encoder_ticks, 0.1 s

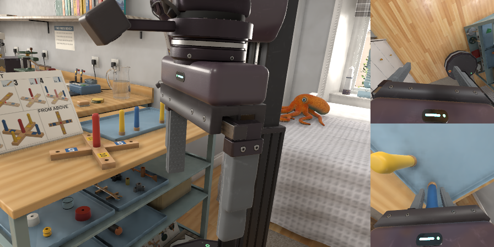R joints 20 88 -135 76 26 11 98, -45 -621 49, 0 0 -100, -3 -100 0, 39. L joints -14 107 -10 99 -63 12 103, 374 519 284, 0 1 -100, 0 -100 -1, 110. Torso joints 859. Base. Camera 487 731 419, -39 -87 -29, -92 39 6
2273,3046,514,2909,2339,2170,3168,39,1885,3270,1936,3178,1332,2188,3219,110,859,0,0,2048

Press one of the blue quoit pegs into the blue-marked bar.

2274,3047,514,2910,2338,2170,3168,0,1885,3270,1936,3178,1332,2188,3219,110,859,0,0,2048
